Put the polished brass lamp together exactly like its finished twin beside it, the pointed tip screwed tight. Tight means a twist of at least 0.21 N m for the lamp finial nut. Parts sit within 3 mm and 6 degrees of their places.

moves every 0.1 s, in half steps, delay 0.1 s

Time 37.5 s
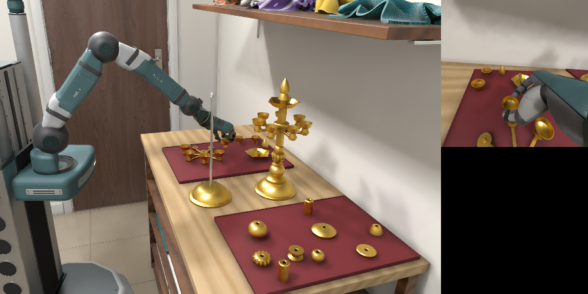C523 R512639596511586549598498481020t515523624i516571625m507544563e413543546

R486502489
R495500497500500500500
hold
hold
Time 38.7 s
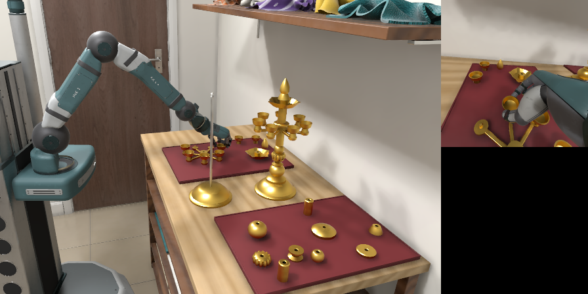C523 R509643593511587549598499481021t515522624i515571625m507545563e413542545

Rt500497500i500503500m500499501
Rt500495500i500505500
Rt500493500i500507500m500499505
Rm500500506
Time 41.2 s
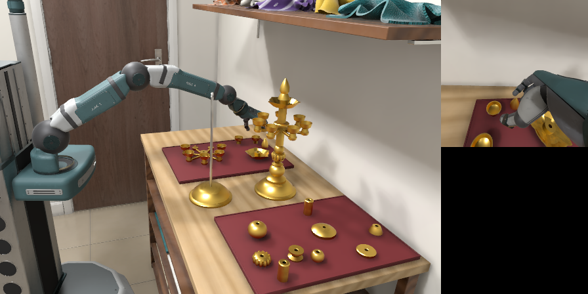C523 R546633617509587549599499485033t515514624i515580625m507543574e434567557

R502500500500500500500
hold
hold
R500506510500498500500
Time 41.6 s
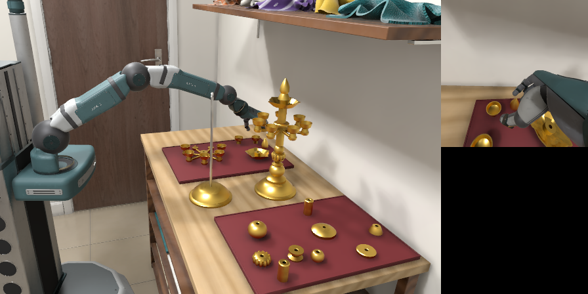C523 R546633617509587549599499485033t515514624i515580625m507543574e434568557

R502514522
R505528534500496500500
R505538538500496500500
R505540534500496500500
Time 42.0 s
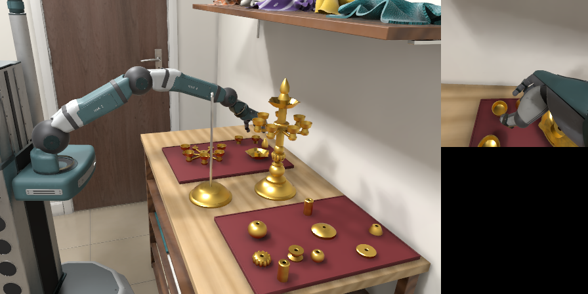C523 R547637622507587549599499487033t515514624i515580625m507543574e436571559

R503538526
R503530516
R502522508t500506500i500494500
R500512502500500500500t500512500i500488500
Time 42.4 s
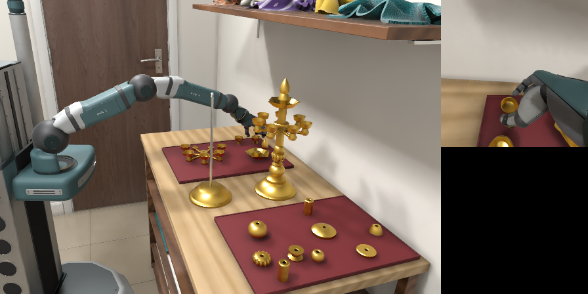C523 R547644627506587550599499489033t515514624i515579625m507543574e438579562

R500504502t500505500i500495500
Rt500505499i500496499m500500499
R500500500t501507499i501493498m500500497
Rt501510498i501490498
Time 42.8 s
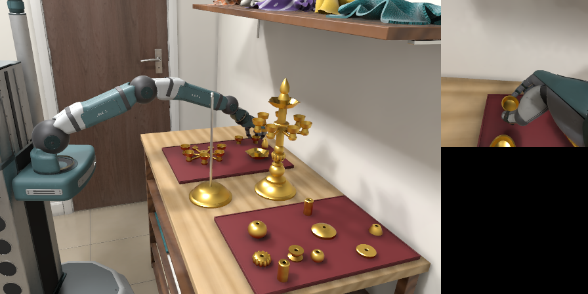C523 R547646627506587550599499489022t515521624i515572625m507543574e439580563

Rm500500497
Rt501510498i501491498m500500497
Rm500500497
R500496498t500509499m500500497
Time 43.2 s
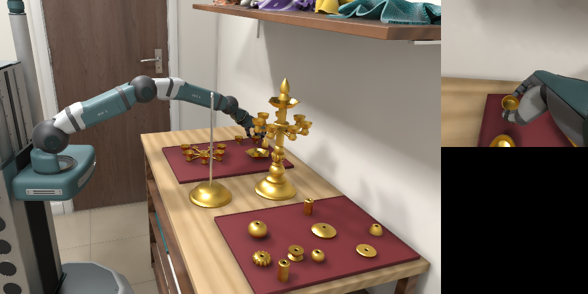C523 R547646627506587550599499489020t515522624i515571625m507543569e439580563

R497486496m500500497
R490472492
R474462481m500500497
R455460470
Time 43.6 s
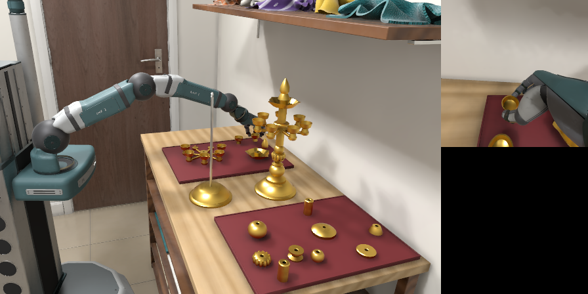C523 R546642626507587550599499489020t515522624i515571625m507543566e438577562

R437464459
R424474454500500500500i501491499m500501498
R410486455
R402498460
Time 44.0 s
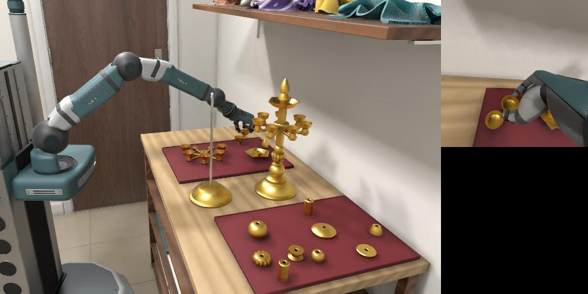C523 R532635617508586550599498488020t515522624i515571625m507544563e428559557

R399508463
R397512465498498502500
R402514468498496502500
R411514473
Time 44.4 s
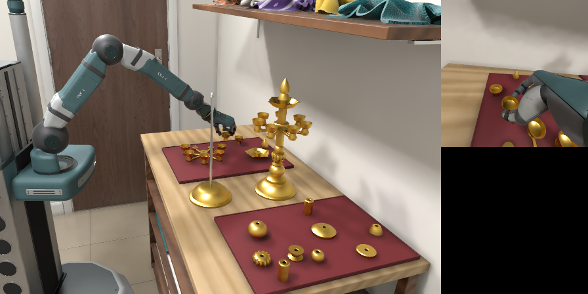C523 R511637609507586550599498489021t515522624i515571625m507544563e415545551

R431514481
R455508487
R476504494498498500500
hold
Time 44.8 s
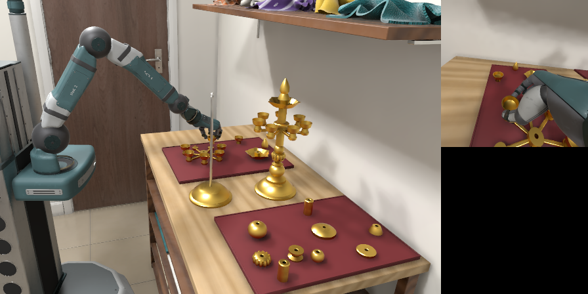C523 R498639605506586550600499490021t515522624i515571625m507544563e407539547

hold
hold
R500506500
R500512500
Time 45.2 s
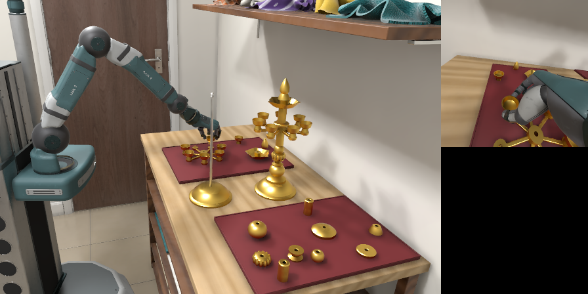C523 R498639605506587549600499491021t515522624i515571625m507544563e406539547

R500514500
R498512500
R500512500
R500512500t500507499i501493499m500501500
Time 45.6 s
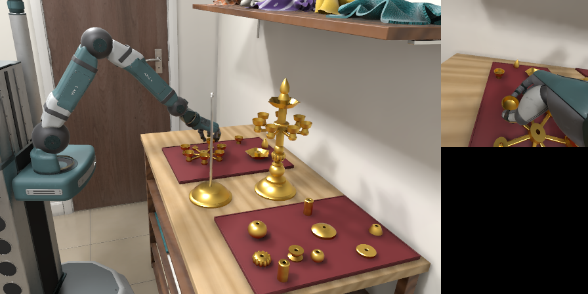C523 R497642605506587549600499491021t515522624i515571625m507544563e407540548

R500508500t500502500i500498500m500501500
Rt500499500i500501500m500499500
Rt500497500i500503500m500499500
Rt500495500i500505500
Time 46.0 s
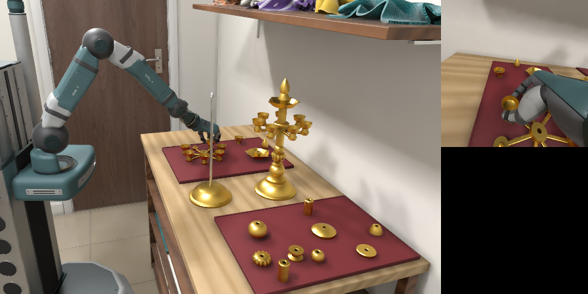C523 R498643605506587549600499491023t515521624i515573626m507544563e408540548

Rt500493500i500508500m500499505
Ri500505500m500498507
Rm500499507
Rm500501506
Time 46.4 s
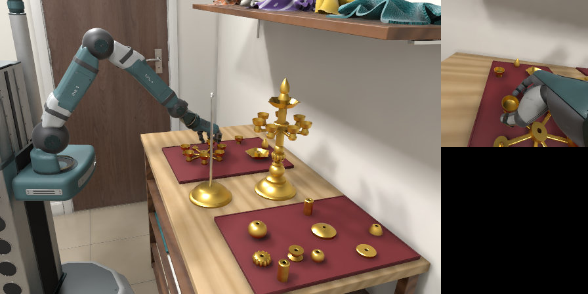C523 R497643605506587549600499491032t515515624i515579626m507542568e408540548

Rm499501504
Rm499501503
hold
Rm500500501
hold
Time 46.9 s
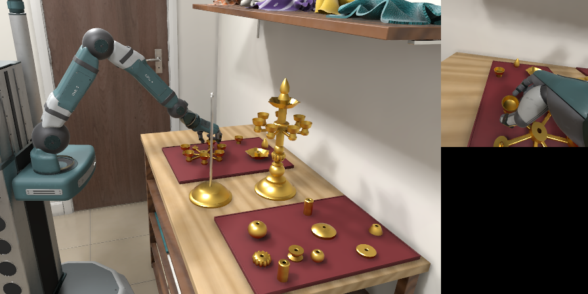C523 R497643605506587549600499491033t515514624i515579626m506543574e408540548

hold
R507486505
R518472511
R534466516
R549472519500502500500
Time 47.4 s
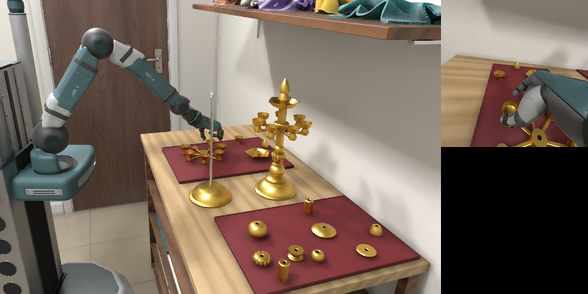C523 R500640607505587549600499491033t515514624i515579626m506543574e408540548

R568484523
R580496525500502500500
R587508526500504500500
R584516524
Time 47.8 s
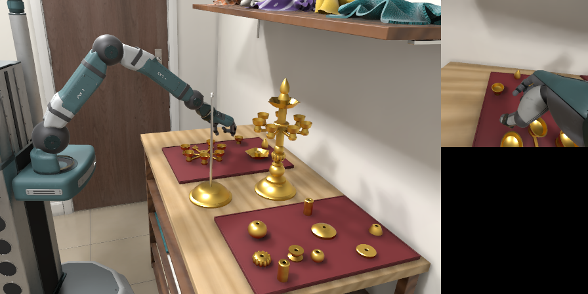C523 R515637612506587549599499490033t515514624i515579626m506543574e415545551

R564516516
R542510508502502498500
R521504502
R508502500
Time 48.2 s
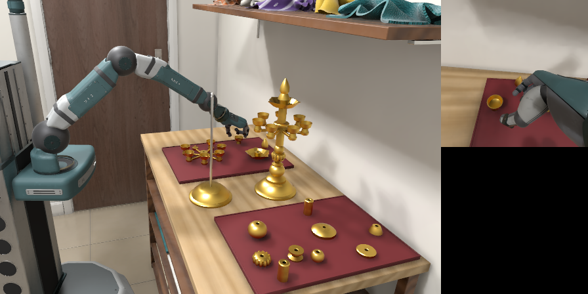C523 R527640615507587549599499488033t515514624i515579626m506543574e424554555

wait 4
R500500500
hold
hold
R502504518500498500500
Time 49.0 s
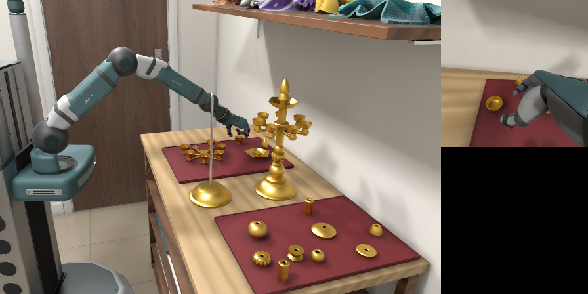C523 R527640615507587550599499488033t515514624i515579626m506543574e425555555

R503508534500496500500
R504514542500494500500
R504518540500494500500
R501520528
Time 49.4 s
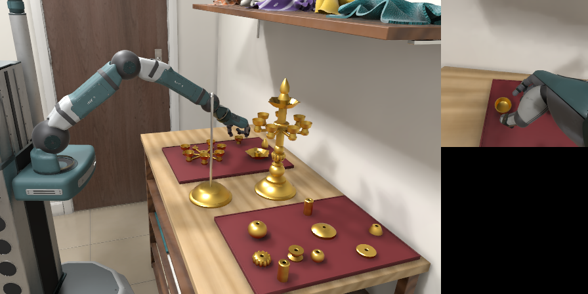C523 R528642622505587550600499491033t515514624i515579626m506543574e426558558

R501520514500498500500t500506500i500494500
R501514506t500512500i500488500
Rt500501500i500497500
Rt501506499i501495499m500500499
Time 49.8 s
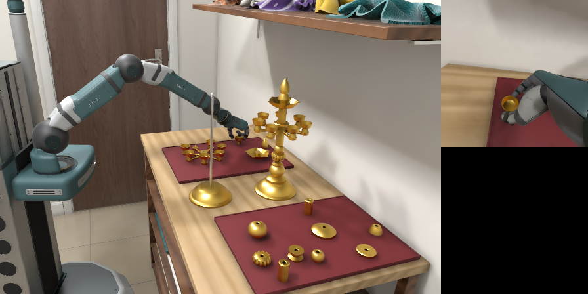C523 R528646625505587550600499493025t515519625i515574626m506543574e428562560

Rt501509498i501491498m500500497
Rt501512498i501489498
Rm500500497
Rm500500497
Rm500500497
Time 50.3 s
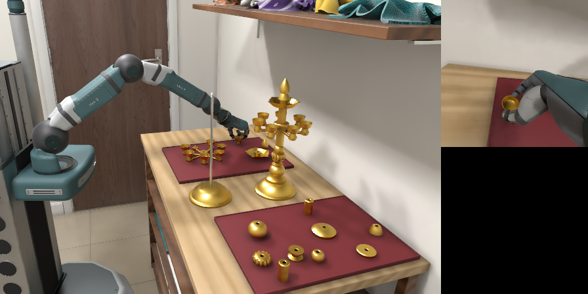C523 R528646625505587550600499493020t515523624i516570625m506543571e428562560

R498498500m500500497
R494488499m500500497
R487474496
R469466490500498500500m500500497
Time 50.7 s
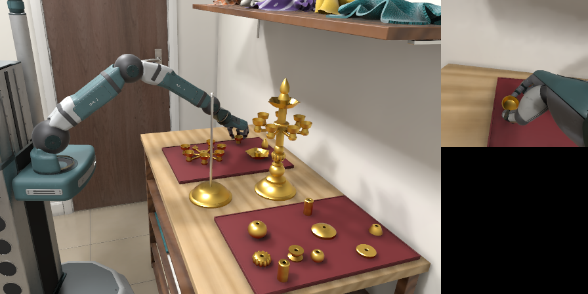C523 R528645625505587550600499493020t515523624i516570625m506543567e428561560

R448464484
R424464478500496500500
R408468475i501490498m500501498
R400474471500496500500
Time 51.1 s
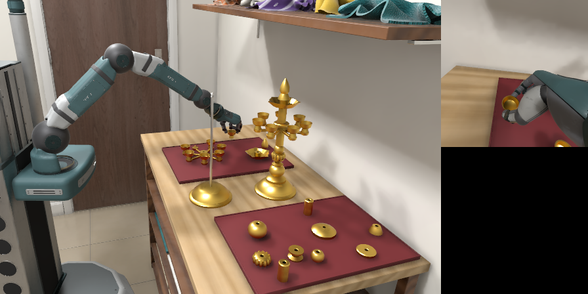C523 R518637622504587550600498494020t515523624i516570625m506543564e420551556

R402480466
R403490462498496502500
R406502459
R420516455
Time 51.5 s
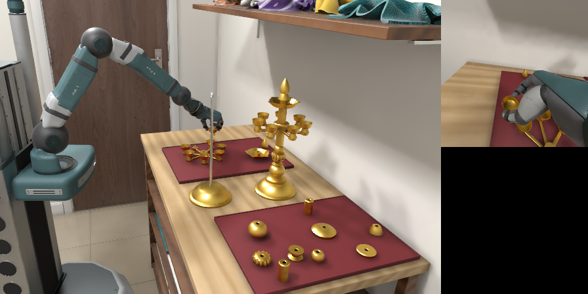C523 R497633615503586550600498496020t515522624i515570625m506544563e405539549

R436526454500502502500
R456528462
R473522475
R487512486498500500500
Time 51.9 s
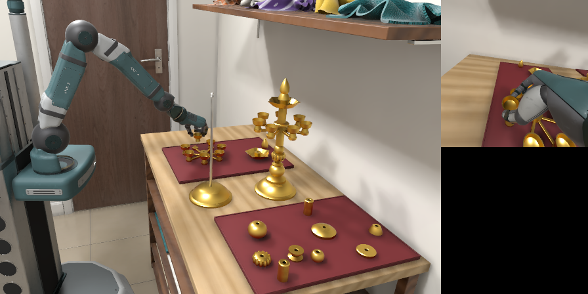C523 R483637605504586550600499496020t515522624i515570625m506544563e397534544

R495504495
hold
hold
R500504500
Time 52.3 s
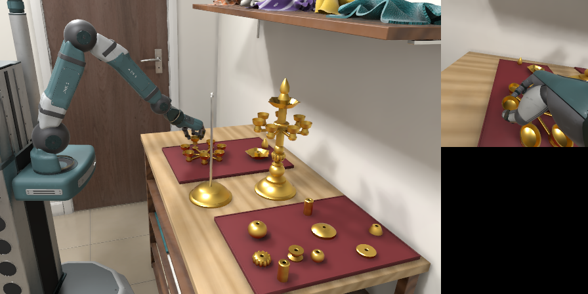C523 R481639604503587550600499496020t515522624i515570625m506544563e397534544

R500510500
R500514500
R500514500
R500512500
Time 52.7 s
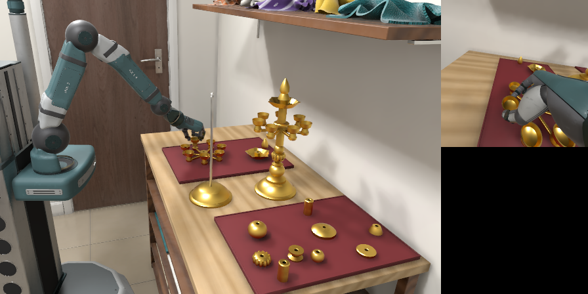C523 R481641604503587550600499496020t515522624i515570625m506544563e398534544

R500512500t501507499i501493499
Rt500502500i500498500
Rt500499500i500501500
Rt500497500i500503500
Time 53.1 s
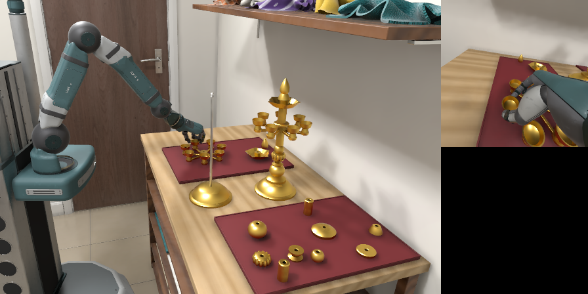C523 R481643604503587550600499496021t515522624i515571625m506544563e399535545

Rt500495500i500505500
Rt500492500i500508500m500499505
Rt500494500i500506500m500498507
Rt500497500i500503500m500499509
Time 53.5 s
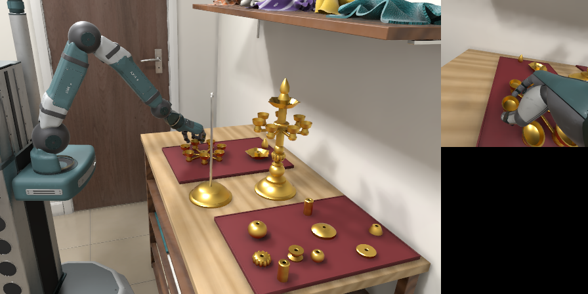C523 R481643604503587550600499496029t515517624i515577625m506544564e399535545

hold
Rm500501504
hold
hold
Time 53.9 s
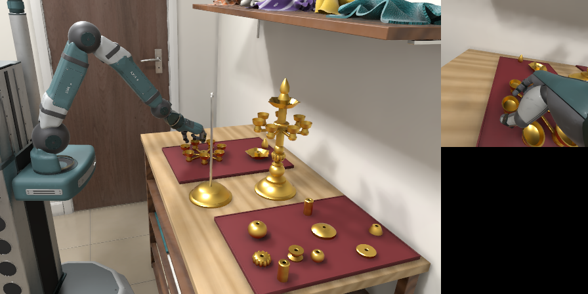C523 R481643604503587550600499496033t515514624i515580625m506543573e399535545

R492486500m500500501
R480470502500498500500
R460458504500494500500
R442454507500492500500
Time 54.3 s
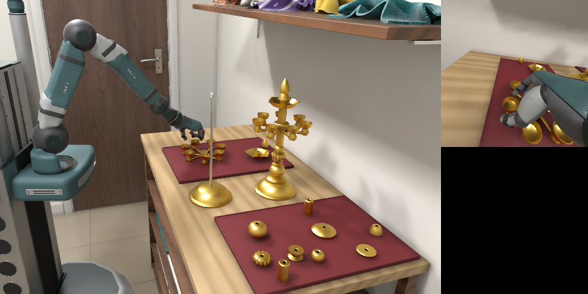C523 R478639604503587550600499497033t515514624i515580625m506543574e396534544

R422454509500490500500
R409458512500486500500
R403464513500484500500
R403468513500484502500
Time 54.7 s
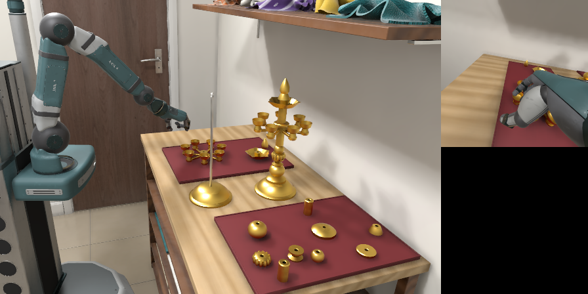C523 R462630606499587550600498505033t515514624i515580625m506543574e382529537

R405472515500484502500
R413476513500484502500
R433482511498486500500
R455488509498490500500
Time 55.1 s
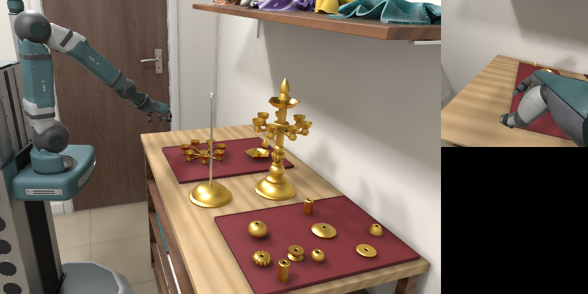C523 R443624607493587550599498516033t515514624i515580625m506543574e368527527

R475494507500494502500
hold
hold
hold
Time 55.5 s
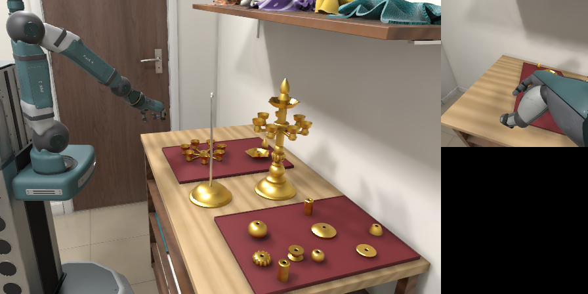C523 R439623608491587549598499520033t515514624i515580625m506543574e365527524

R500500502500500500500
B500500497
B500500491
B500500483
B500500475
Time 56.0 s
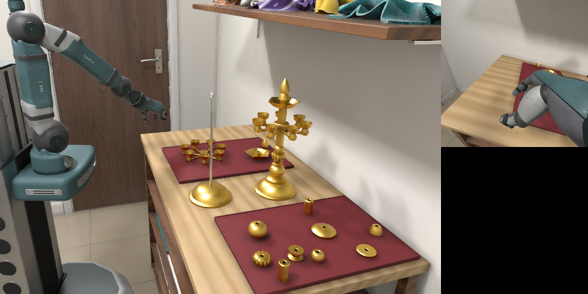C523 R440623607492587549598499518033t515514624i515580625m506543574e365527524

R502500498 B500500469
B500500463
B500500457
B500500450
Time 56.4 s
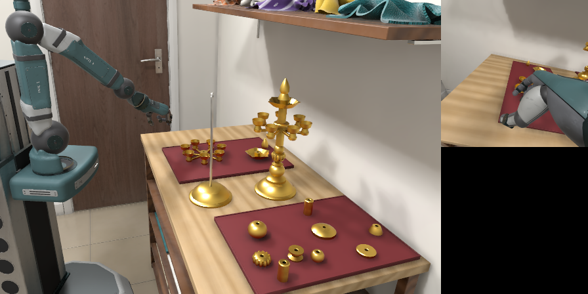C523 R448623598497587550600499509033t515514624i515580625m506543574e365527523

B500500445
B500500440
B500500435
B500500430
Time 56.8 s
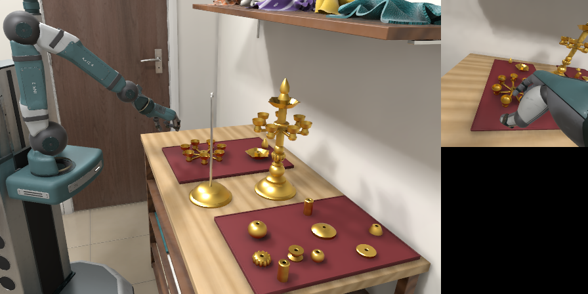C523 R458623581505587550600499492033t515514624i515580625m506543574e364527521

B500500426
R500500498 B500500423
B500500420
B500500418
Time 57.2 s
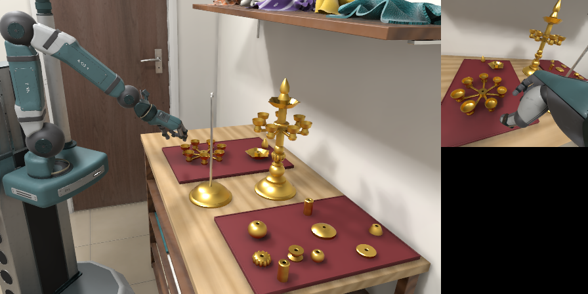C523 R467623560515587548596499473033t515514624i515580625m506543574e363527519

B500500416
B500500414
B500500414
B500500413
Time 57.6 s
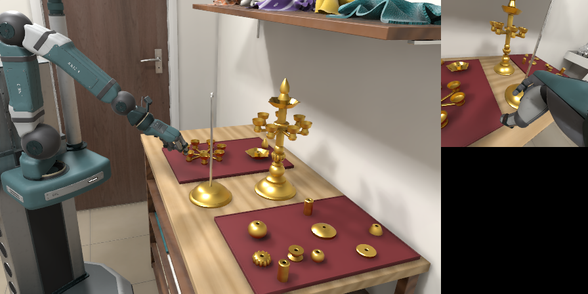C523 R472623527527587542585499447033t515514624i515580625m506543574e360527517

B500500414
B500500415
R500500498 B500500416
B500500418
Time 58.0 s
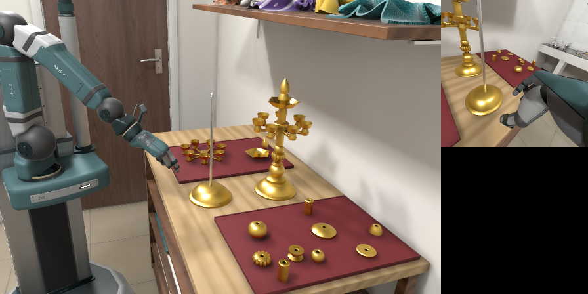C523 R468623498537587533569499428033t515514624i515580625m506543574e358527515

B500500421
B500500425
B500500428
R500500500 B500500432
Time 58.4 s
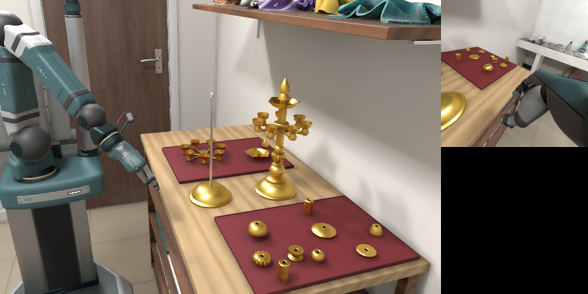C523 R458623472544587524550499414033t515514624i515580625m506543574e355527515

B500500437
B500500443
B500500448
B500500453
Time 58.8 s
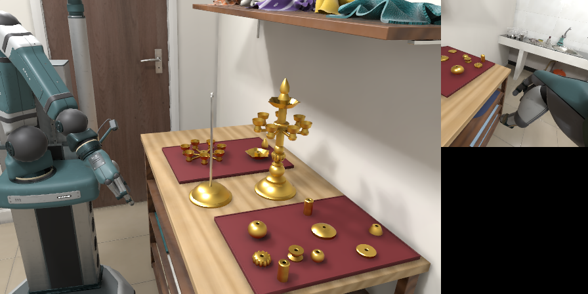C523 R447623454547587516534499406033t515514624i515580625m506543574e353527515

R500500500 B500500459
B500500466
B500500473
B500500480
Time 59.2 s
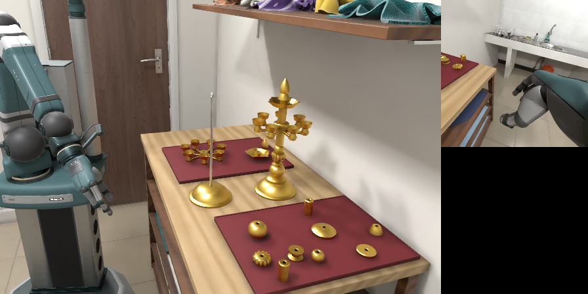C523 R438623444549587510523499403033t515514624i515580625m506543574e351527515

R500498500 B500500487
R502498502 B500500493
B504500502
R500500500 B512500514
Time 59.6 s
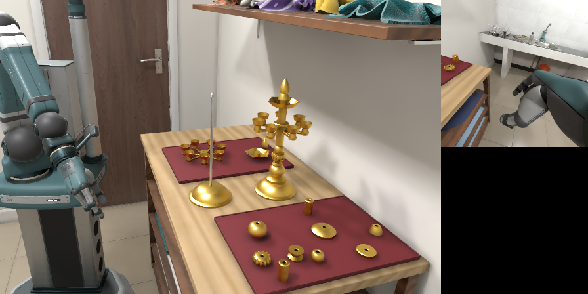C523 R435623441549587509520499402033t515514624i515580625m506543574e351527515

B523501527
R500502498 B533501539
B543502549
R502502500 B551503559
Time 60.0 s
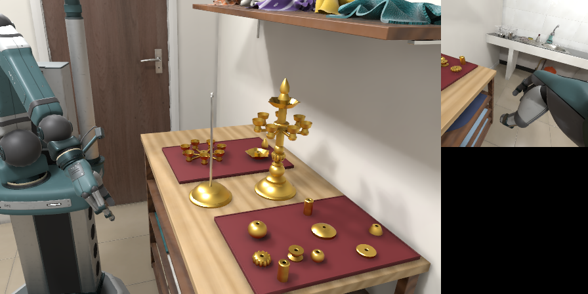C523 R443623438548587513528499404033t515514624i515580625m506543574e352527506

B558504568
R502500500 B563504572
B566505575
B568505578
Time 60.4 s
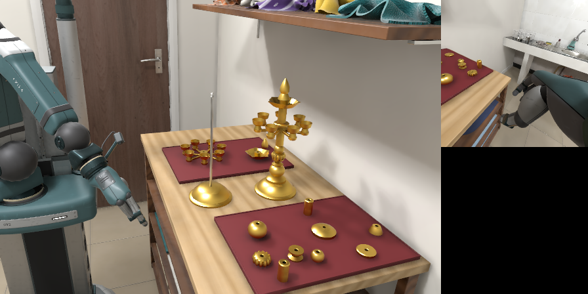C523 R463623433545587523547499412033t515514624i515580625m506543574e360527482

B568505577
R500500502 B566505574
B562504571
B556504563
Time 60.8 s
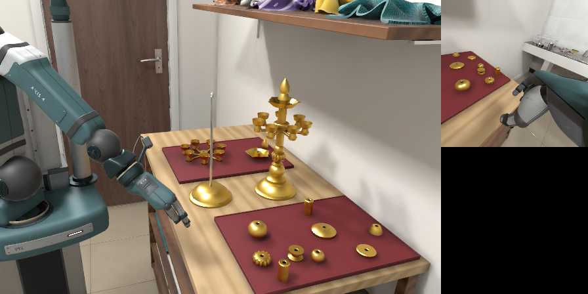C523 R483623432539587531564499423033t515514624i515580625m506543574e374527457

B549503555
B540502545
B530502534
R498498500 B520501523
